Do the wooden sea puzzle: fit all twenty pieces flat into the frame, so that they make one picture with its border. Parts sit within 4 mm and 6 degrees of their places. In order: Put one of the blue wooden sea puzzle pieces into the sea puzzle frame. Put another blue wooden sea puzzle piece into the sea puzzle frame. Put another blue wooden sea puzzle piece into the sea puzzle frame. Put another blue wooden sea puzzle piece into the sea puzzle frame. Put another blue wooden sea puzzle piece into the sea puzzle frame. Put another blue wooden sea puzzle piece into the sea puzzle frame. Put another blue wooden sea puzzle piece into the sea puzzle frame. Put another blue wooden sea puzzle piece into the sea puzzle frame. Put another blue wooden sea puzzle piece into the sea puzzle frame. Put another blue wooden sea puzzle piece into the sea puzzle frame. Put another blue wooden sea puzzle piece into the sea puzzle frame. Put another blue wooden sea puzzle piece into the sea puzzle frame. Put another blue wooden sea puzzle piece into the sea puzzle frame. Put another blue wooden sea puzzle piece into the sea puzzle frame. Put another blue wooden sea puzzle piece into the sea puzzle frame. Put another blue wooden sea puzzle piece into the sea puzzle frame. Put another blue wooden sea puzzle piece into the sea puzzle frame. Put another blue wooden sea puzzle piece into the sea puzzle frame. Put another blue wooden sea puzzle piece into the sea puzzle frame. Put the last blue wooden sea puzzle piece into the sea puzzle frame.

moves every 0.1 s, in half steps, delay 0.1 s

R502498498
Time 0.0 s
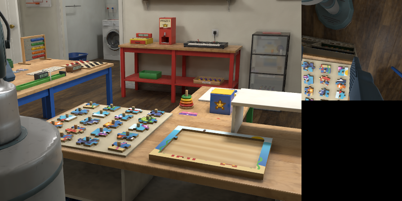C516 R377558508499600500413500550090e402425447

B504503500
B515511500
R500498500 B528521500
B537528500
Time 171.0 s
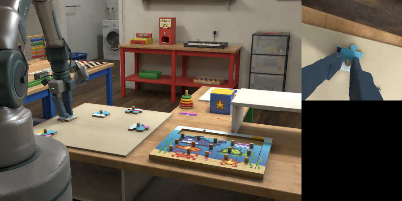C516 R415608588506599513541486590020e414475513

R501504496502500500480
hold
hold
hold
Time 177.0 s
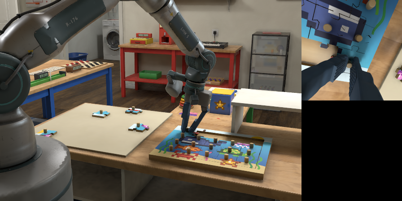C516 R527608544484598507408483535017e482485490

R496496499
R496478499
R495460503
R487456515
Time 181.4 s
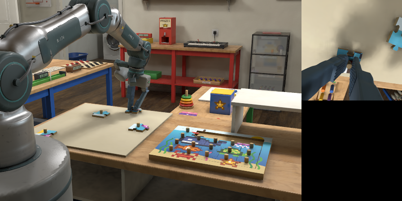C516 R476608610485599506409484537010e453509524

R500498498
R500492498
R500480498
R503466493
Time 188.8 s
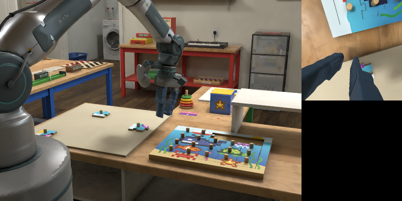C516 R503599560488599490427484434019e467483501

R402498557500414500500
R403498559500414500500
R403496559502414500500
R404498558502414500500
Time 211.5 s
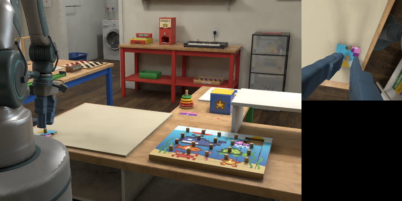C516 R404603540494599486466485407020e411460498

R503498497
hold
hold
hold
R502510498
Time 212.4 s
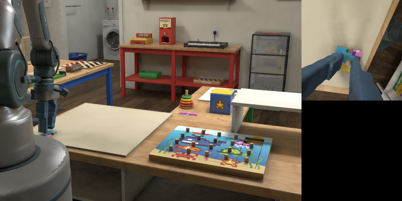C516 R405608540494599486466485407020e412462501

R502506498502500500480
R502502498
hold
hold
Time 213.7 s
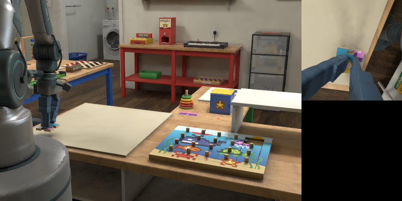C516 R408602540494599487464486408010e414458496

R618488486500532498500
R632494485500536498500
R638498483500538500500
R638498483500538498500
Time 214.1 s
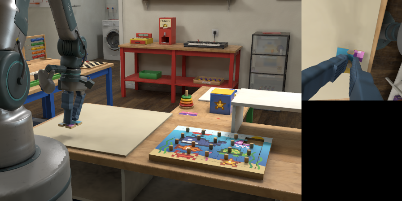C516 R431599538491599488444485418010e427456493

R638498483500538498500
R640498485500538498500
R640500485498538498500
R640500485500538498500
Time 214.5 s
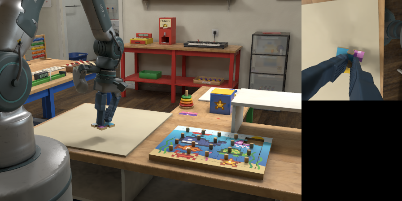C516 R459598535487599491424484436010e443458490

R638500485500536498500
R638498485500538498500
R638498485500538498500
R638498485500538498500
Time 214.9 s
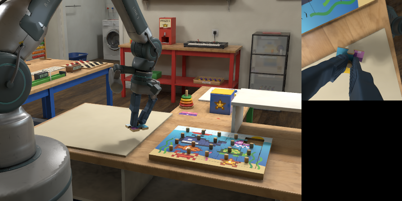C516 R488599532484599494410483459010e459463487

R639498487500538498500
R639500487500538498500
R639500487500538498500
R639500487500538498500
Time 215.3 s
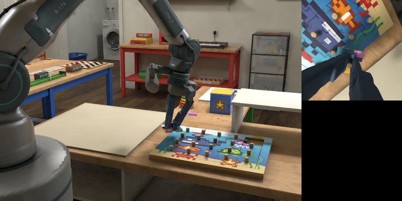C516 R517598529483598498403483485010e474472483

R637498488500538498500
R637500488500538498500
R637500488500538498500
R635500488500538498500
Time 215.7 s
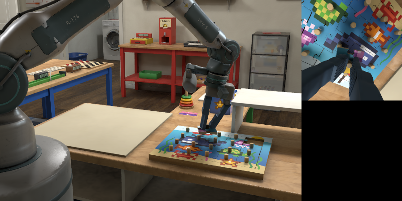C516 R545598526482598502402482511010e489485480

R623500489501534496500
R607504492501530496500
R581512494502524498500
R556522496500518498500
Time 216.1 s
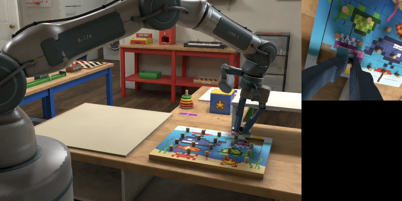C516 R568599523484598506407483532010e501505477

R530526497
R510522500500504498500
R500512500
hold
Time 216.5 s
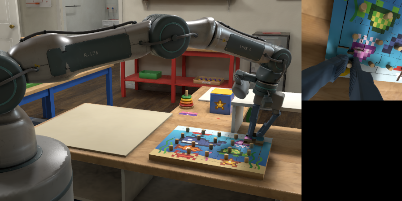C516 R580604522485599507411483542010e506520476

R496498499
hold
hold
R492498500502500500500
R490500500
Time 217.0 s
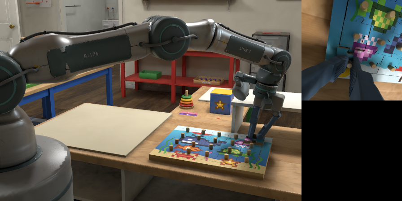C516 R580605522485599508411483542010e506520476

R492502500
R496502499
R496504499
R496502499
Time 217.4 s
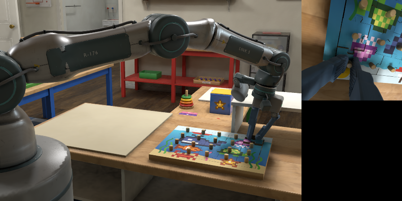C516 R579606523485599508411483542010e506519476

hold
hold
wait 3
R494496499
R492496500
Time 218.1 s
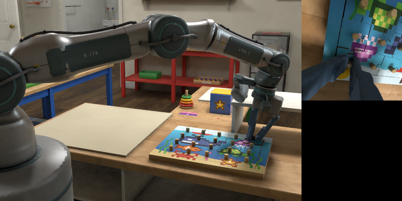C516 R579607523485599508411483542010e506520476

hold
hold
hold
R496500499
R496504499500502500500
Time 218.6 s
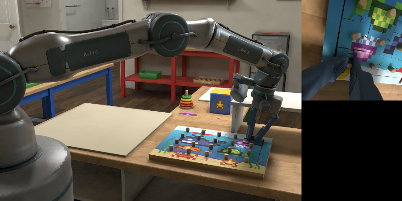C516 R578606523485599508411483542010e505519476

R496504499
R496502499500500498510
hold
hold
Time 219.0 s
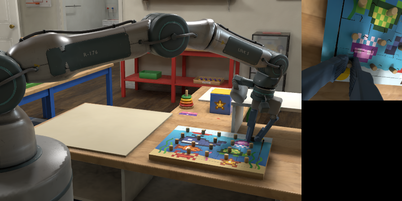C516 R578608523486599508411484543010e505519477

hold
R497494497
R495478497
R492460500
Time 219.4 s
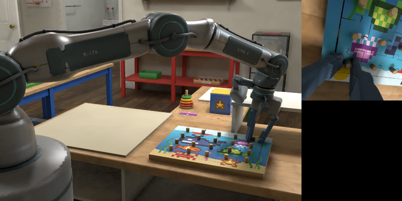C516 R578607523486599508411484543020e505519477

R476452503
R456458506500500498540
R428474510499500496540
R407486515497500497540
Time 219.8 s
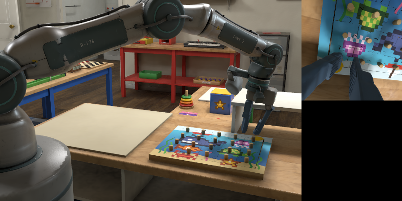C516 R573600524487599508411484543030e502508477

R389486517497500497540
R377476519497500495528
R373466518497500495500
R371466519497500495500
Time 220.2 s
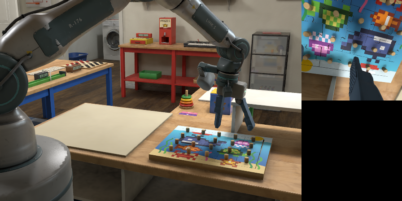C516 R550597528491599506411489544090e490486479

R373468518497500495500
R373470520495500497500
R373468520495500497500
R373470520497500497500
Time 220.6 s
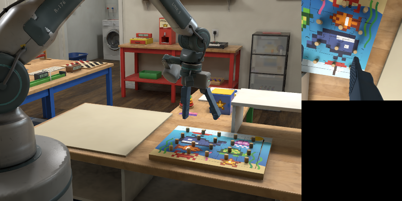C516 R527591531494600504410493544090e473469481

R371468519497500495500
R375470520
R393474518497498497500
R417480513
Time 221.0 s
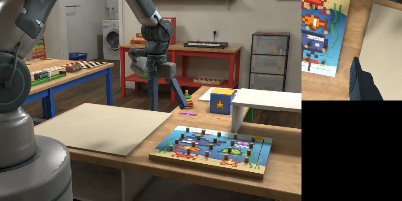C516 R499585536499600501410498544090e457458481

R444486508498500498500
R464490504
R484494502
hold
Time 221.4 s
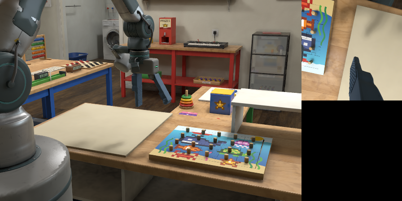C516 R488583538500600500410500544090e449454481

hold
hold
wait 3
R500498500
hold
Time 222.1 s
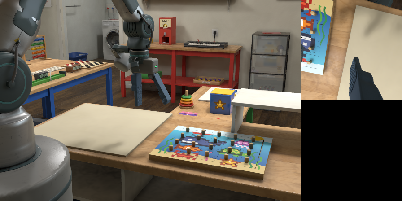C516 R488583538500600500410500544090e449454481

hold
R500498498
hold
hold
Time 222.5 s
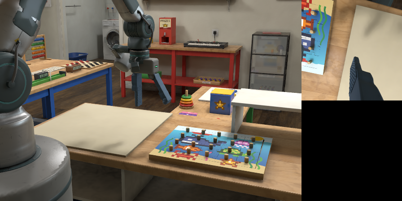C516 R489583538500600500410500544090e449455481

hold
hold
hold
hold
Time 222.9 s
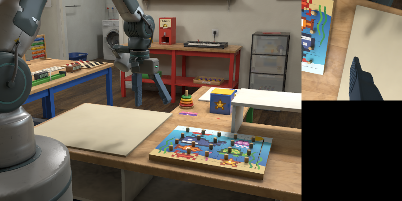C516 R489583538500600500410500544090e449455481

done
